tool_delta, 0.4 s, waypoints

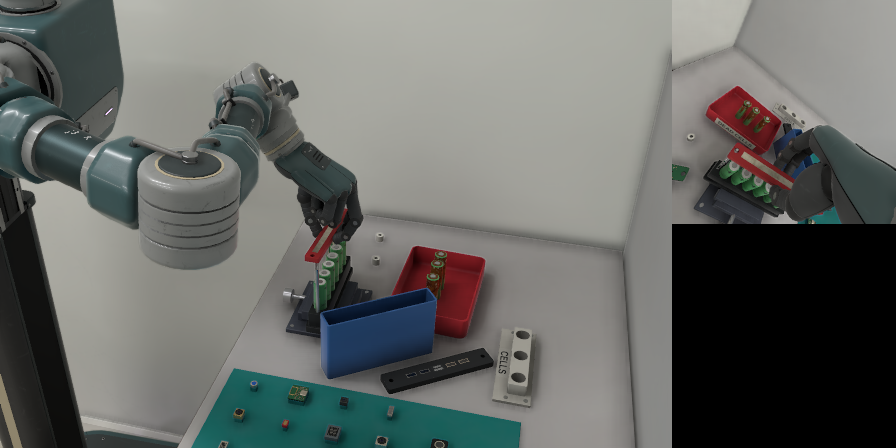R -8 620 959, 1 100 -4, 96 -2 -29, 16, tips 15 30 124, 24 61 125, 6 61 125, -10 42 56, -22 41 51. Base. Camera 1568, 0 54 84, 100 0 0

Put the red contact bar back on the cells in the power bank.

R500502502500502495485t502515495i499492498m500493497r500500500l501499500 B500500500
